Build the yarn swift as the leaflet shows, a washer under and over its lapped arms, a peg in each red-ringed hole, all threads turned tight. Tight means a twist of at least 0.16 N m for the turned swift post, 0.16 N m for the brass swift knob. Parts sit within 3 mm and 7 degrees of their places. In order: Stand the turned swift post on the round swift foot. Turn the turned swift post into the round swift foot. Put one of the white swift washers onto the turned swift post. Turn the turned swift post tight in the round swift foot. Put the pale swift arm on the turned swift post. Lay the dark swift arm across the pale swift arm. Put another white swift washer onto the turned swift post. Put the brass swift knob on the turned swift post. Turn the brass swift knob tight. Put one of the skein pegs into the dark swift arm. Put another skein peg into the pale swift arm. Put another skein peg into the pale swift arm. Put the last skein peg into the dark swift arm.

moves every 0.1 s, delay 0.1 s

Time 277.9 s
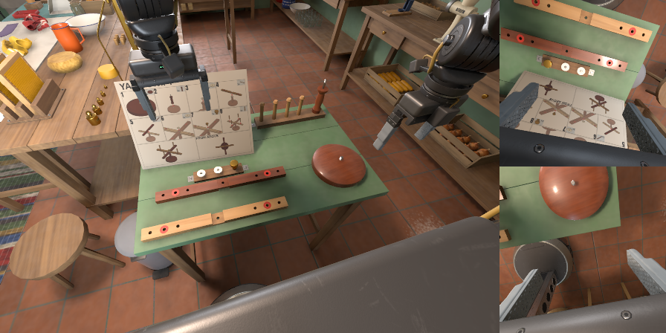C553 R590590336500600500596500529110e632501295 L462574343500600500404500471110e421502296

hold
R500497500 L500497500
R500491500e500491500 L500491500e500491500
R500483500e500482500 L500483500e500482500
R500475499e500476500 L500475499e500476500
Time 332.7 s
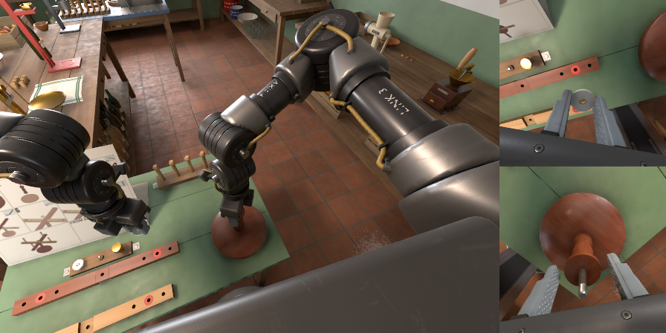C553 R492637311500600500520500598062e535538344 L432625294500600500599500486029e378530287

R512470504500502500500e516471499 L535475491
R525471509500504500500 L551480491
R540472515500507500500 L560489495
R550472520500508500500 L563495503
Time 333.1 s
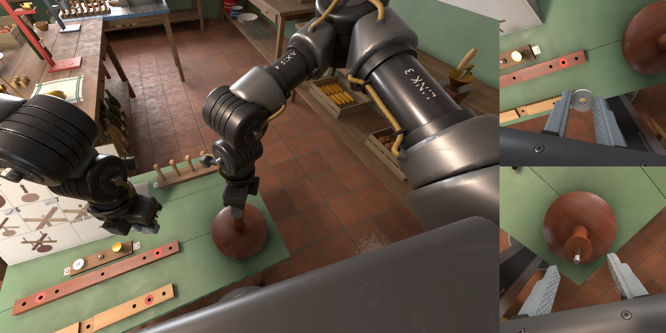C553 R498624314500600500523500597062e547527345 L448616291500600501599500486029e397521297

R555473522499509500500 L562501512e562498524
R555474521499510500500 L559505519500499499500e557503519
R556476521500510499500 L554508527e550509515
R556477522500510499503 L548511533e544512512
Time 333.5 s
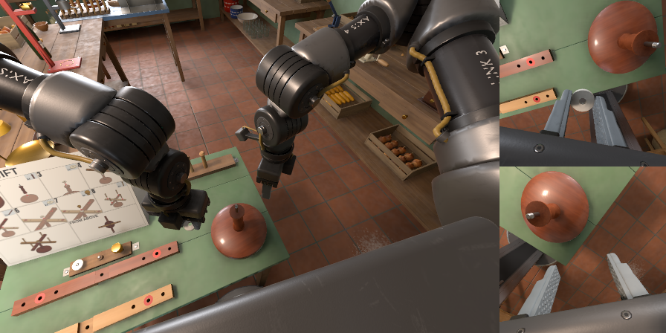C553 R520613323499600500536501593062e576519342 L472617296500600500599500487029e420522305

R556478522500510499500e568481474 L536513532e534513509
R557479522500510499500e565482469 L525513526
R558480522500510499500e563491467 L513509516501500500500
R555482521500510500500e557500468 L504504506
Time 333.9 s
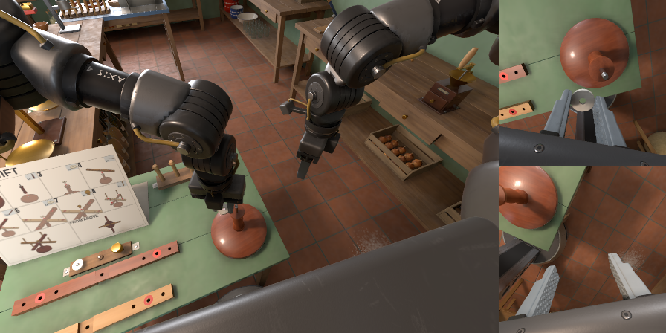C553 R543605332499600500549500587065e603514331 L486621307500600499599500487029e430526307

R548488518500508499500e545497471 L500501502
R538494514500506499500e529498478
R521499509500504499500
hold
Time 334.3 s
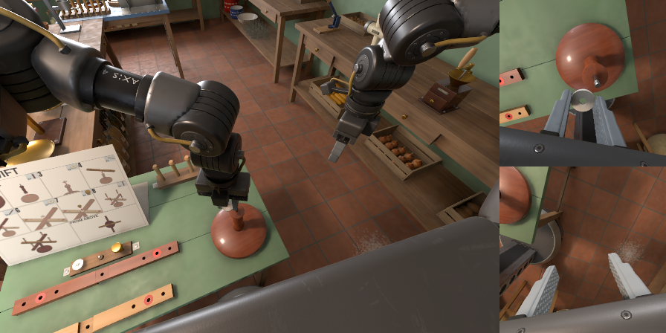C553 R561601339499600499558501582065e617515322 L486622309500600500599500487029e431527308

R500500501
hold
hold
L500500499
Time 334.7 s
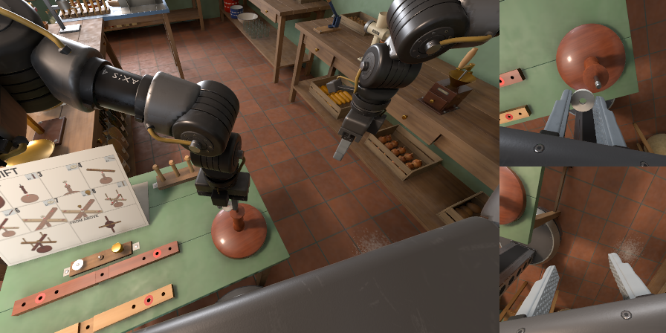C553 R561601339500600500558501581065e618514322 L486622309500600500599500487029e431527308

L501500500
L505502503
L510505506
R500500500 L512506507
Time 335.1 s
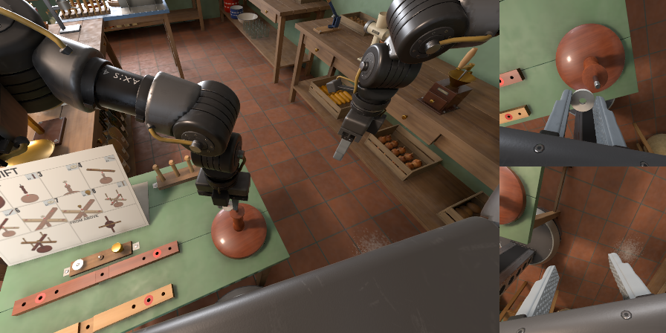C553 R561601339500600500558501581065e618514322 L488623309500600500599500487029e433528308

L513506506
L508506504
L503506501
L500508500
